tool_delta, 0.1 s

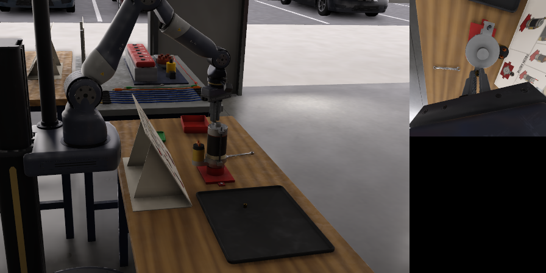R 62 572 1655, 0 100 0, -73 0 -69, 9. Base. Camera 783, 2 36 93, 100 -4 0

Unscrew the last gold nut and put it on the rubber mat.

R500500500499499448491 B500500500
